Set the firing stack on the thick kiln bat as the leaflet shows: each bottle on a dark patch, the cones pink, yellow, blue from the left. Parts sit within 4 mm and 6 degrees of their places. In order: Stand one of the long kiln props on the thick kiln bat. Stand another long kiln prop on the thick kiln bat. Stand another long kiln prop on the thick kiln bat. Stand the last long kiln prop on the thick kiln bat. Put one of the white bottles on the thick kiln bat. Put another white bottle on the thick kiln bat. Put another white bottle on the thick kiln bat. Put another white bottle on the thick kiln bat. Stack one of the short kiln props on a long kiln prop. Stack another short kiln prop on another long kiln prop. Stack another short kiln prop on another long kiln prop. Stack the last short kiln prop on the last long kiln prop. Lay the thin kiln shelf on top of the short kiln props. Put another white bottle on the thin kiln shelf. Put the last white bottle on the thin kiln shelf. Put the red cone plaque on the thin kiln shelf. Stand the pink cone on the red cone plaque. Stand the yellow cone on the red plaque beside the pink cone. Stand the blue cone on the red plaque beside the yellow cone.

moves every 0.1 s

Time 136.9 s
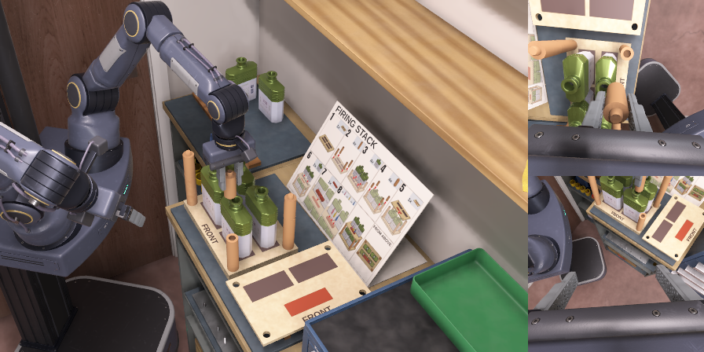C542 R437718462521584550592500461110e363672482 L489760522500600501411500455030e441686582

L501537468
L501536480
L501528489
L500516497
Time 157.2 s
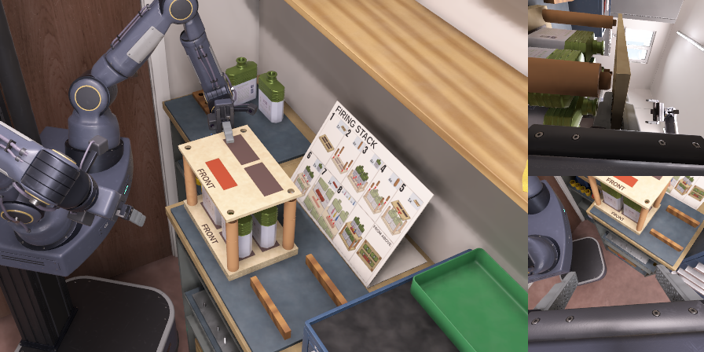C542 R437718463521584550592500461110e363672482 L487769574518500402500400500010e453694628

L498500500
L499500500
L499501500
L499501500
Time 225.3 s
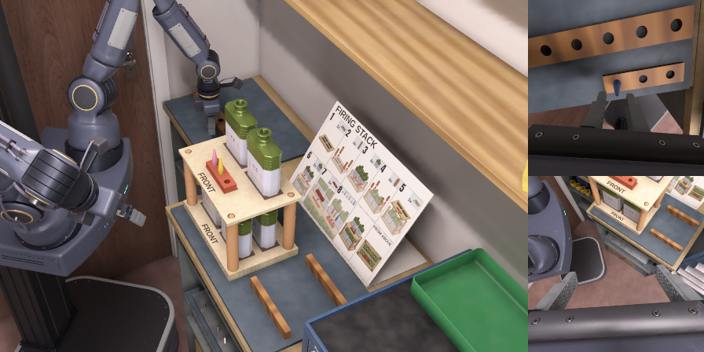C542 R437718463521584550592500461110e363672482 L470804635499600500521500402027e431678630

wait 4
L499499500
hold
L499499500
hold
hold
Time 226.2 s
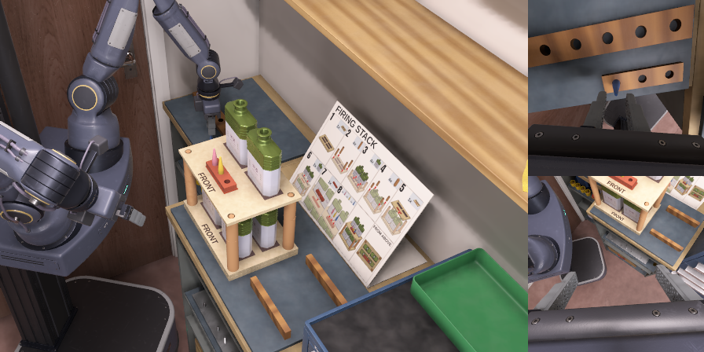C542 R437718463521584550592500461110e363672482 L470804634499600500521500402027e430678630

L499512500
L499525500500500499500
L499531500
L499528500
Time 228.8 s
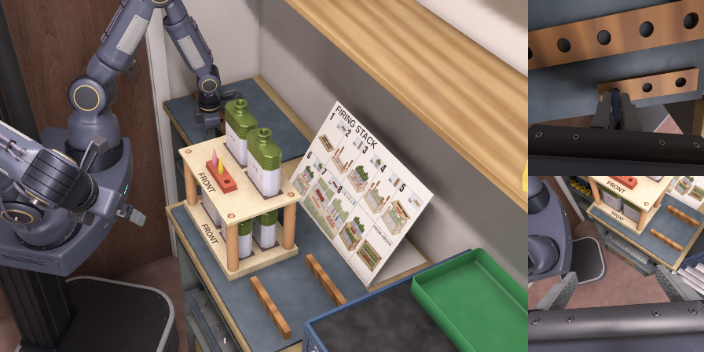C542 R437718463521584550592500462110e363672482 L469814633500600500521500402013e440684629

L492464480499499500500
L490461471500498500500
L488461465500497500500
L489460463500497500500
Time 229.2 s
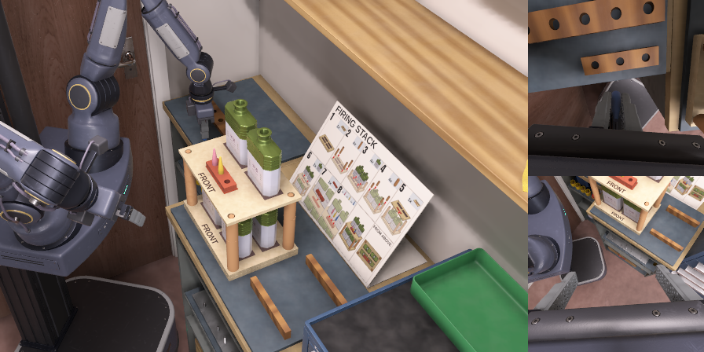C542 R437718463521584550592500462110e363672482 L466799622500600500523500403013e424674625

L491461464500497500500
L492460463499497500500
L493460463499497500500
L496460464500497501500
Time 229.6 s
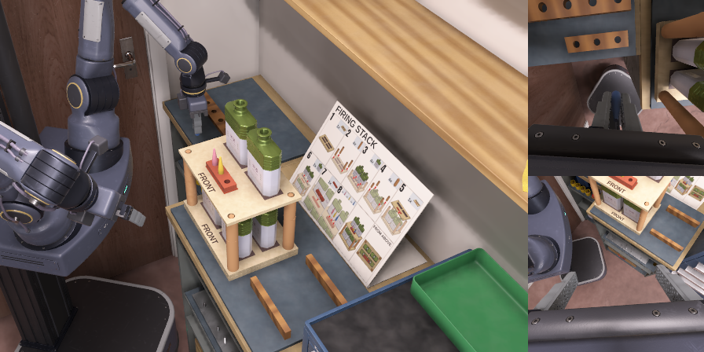C542 R437718463521584550592500462110e363672482 L462780604501600500528500404013e408671629

L498460464500498501500
L500459463499498500500
L501459463499497500500
L503460462500497500500
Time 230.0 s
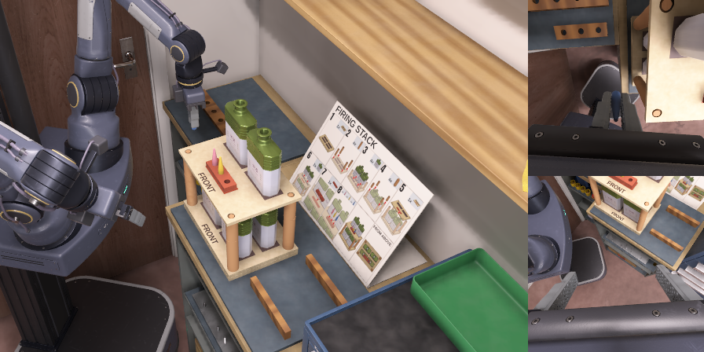C542 R437718463521584550592500462110e363672482 L463762588501600500532500405013e405670631

L505463460500497501500
L508467457499497501500
L511470454499497500500
L514473455499496500500
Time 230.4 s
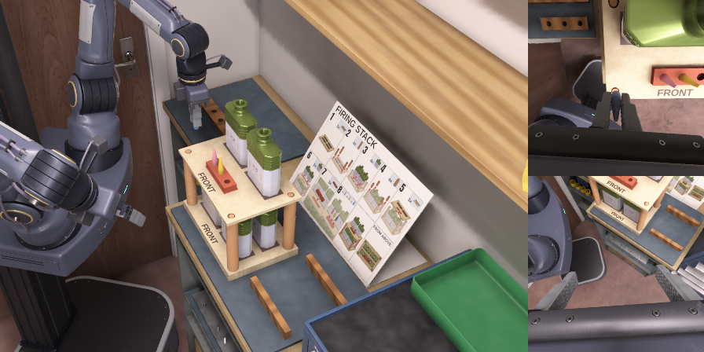C542 R437718463521584550592500461110e363672482 L467748570500600500537500407013e409669622

L517474455500496500500
L521479456500496500500
L524484455499497500500
L527497458499497499500
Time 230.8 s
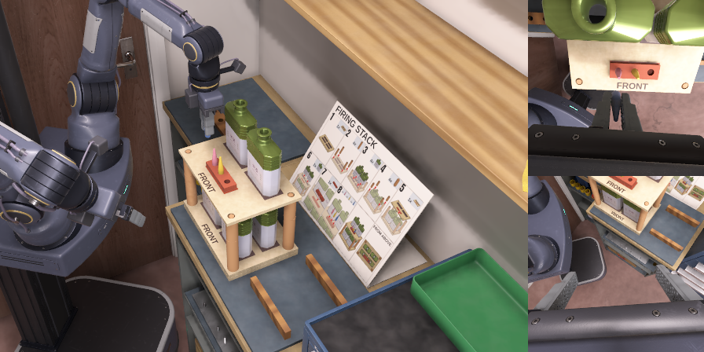C542 R437718463521584550592500461110e363672482 L476740550500600500542500409013e418670606

L528510460499497499500
L523528469499497500500
L517540480
L509538490500499499500
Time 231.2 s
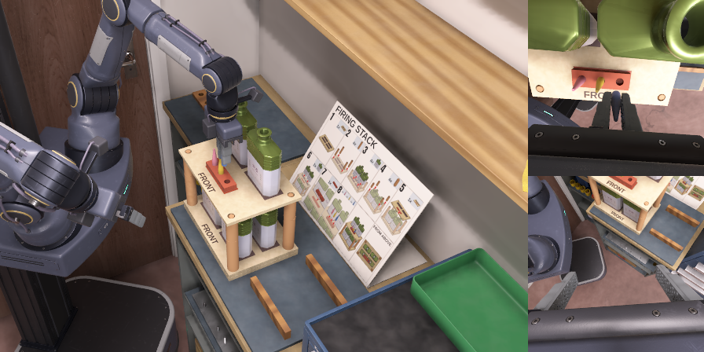C542 R437718462521584550592500461110e363672482 L486753538500600500545500411013e428676591

L504530496
L501516499
L500505501499500500500
hold
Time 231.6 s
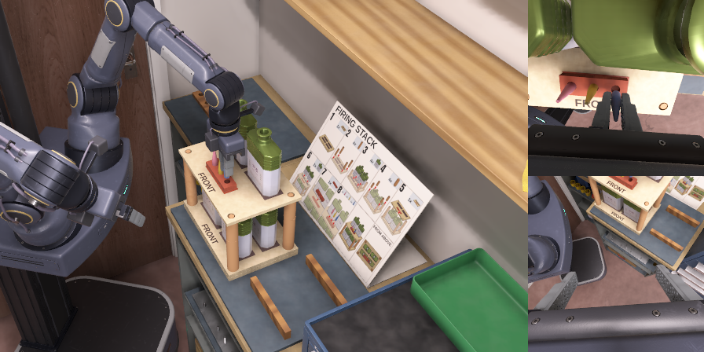C542 R437718463521584550592500461110e363672482 L486759537500600500545500411013e431678588

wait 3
L499499502
hold
hold
L499500502
hold
hold
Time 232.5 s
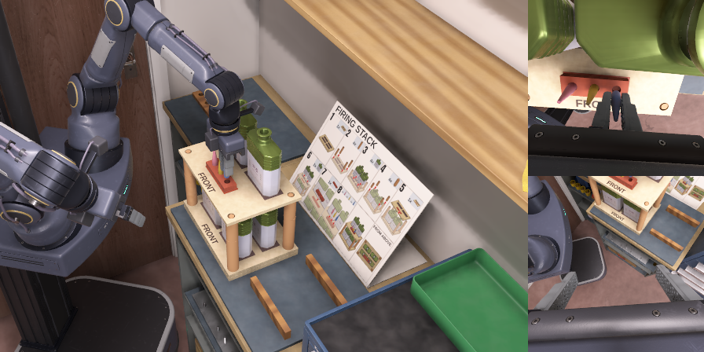C542 R437718462521584550592500461110e363672482 L486759537500600500545500411013e431678588

L499503501
L499508501
L499510501500500501500
L499509501
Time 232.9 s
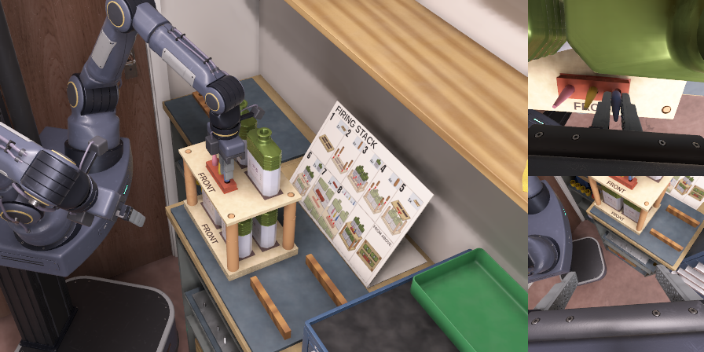C542 R437718462521584550592500461110e363672482 L486762537500600500545500411013e431678588

L499508501
L499507502
L500506502
L500505501
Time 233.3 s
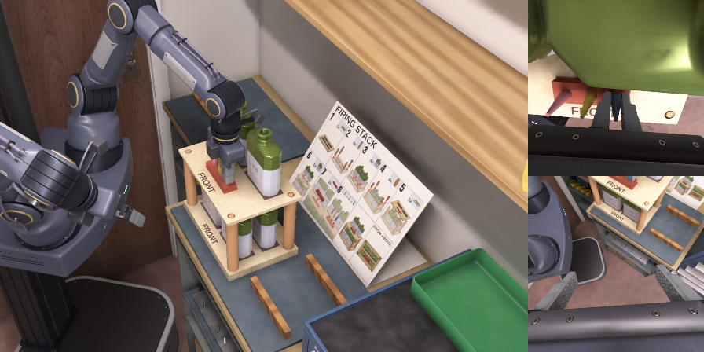C542 R437718463521584550592500461110e363672482 L486765537499600500545500411013e432679587

L499503501
hold
hold
L499501501500500500509
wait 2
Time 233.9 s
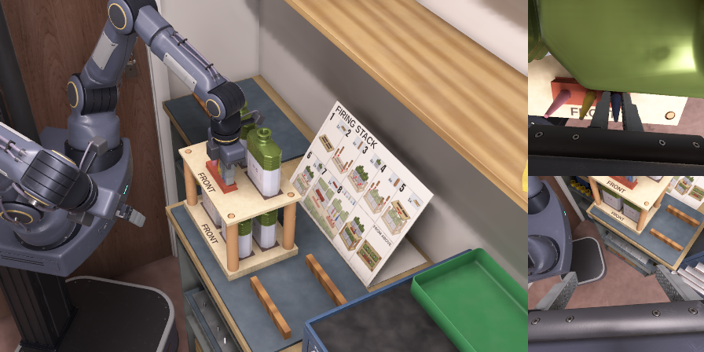C542 R437718463521584550592500461110e363672482 L486766537499600500545500411016e432679587

hold
L499493501
L499481501
L498468501
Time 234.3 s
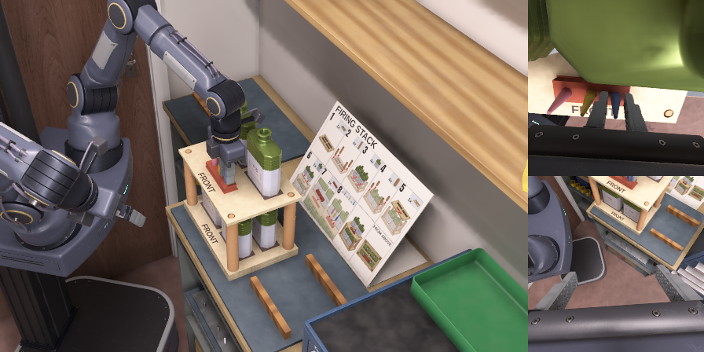C542 R437718462521584550592500461110e363672482 L486763537499600500545500411022e432679587

L496459500
L487460496
L474468489
L465475483
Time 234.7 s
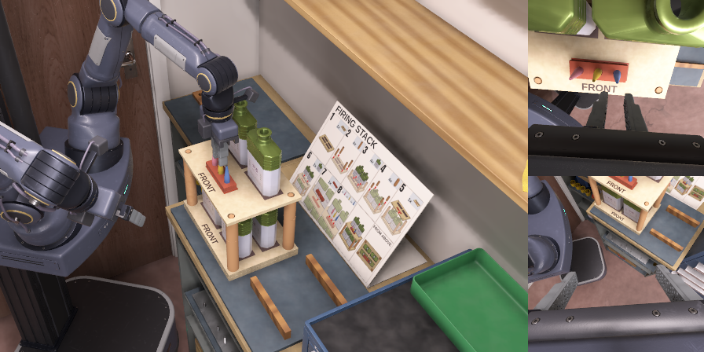C542 R437718463521584550592500462110e363672482 L481747534499600499545500411022e426676590

L461481481
L460485481500500501518
L460487482
L465494484
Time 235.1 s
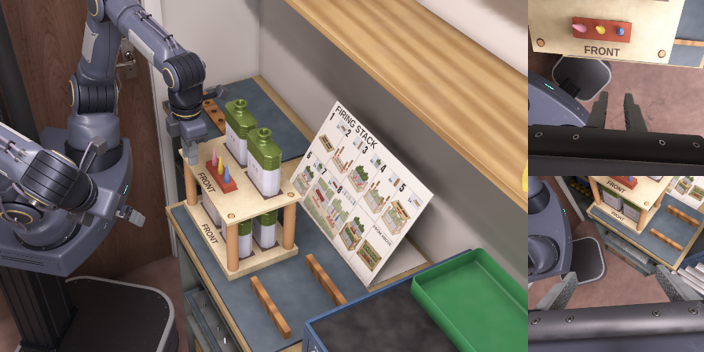C542 R437718462521584550592500462110e363672482 L464740526499600500545500411022e419673589

L475505489
L487509495
L495506499
hold
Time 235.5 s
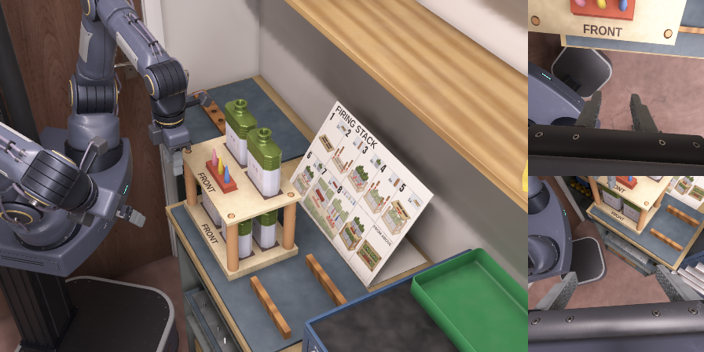C542 R437718462521584550592500461110e363672482 L457742522499600500545500411040e417672588

hold
hold
hold
hold
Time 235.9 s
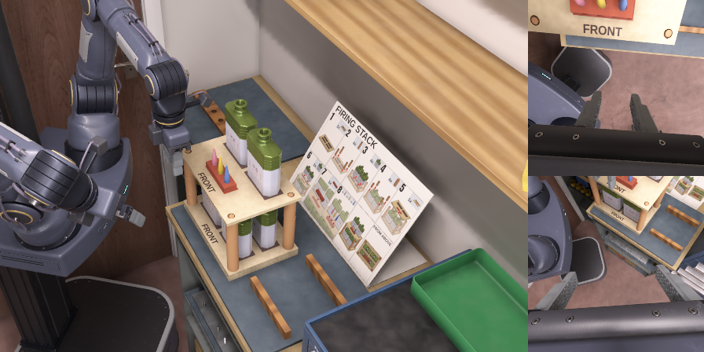C542 R437718463521584550592500462110e363672482 L457742522499600500545500411040e417672588

hold
hold
hold
hold
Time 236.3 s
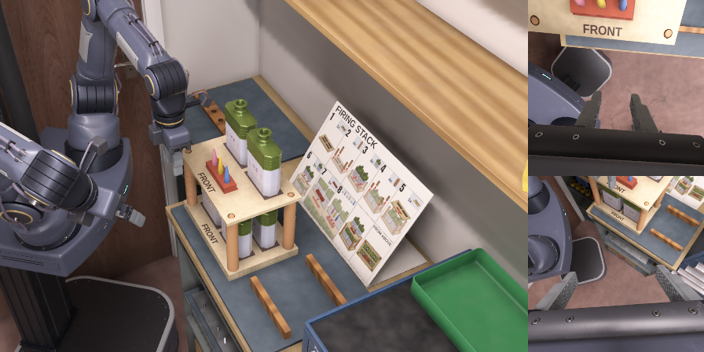C542 R437718463521584550592500461110e363672482 L457742522499600500545500411040e417672588

done
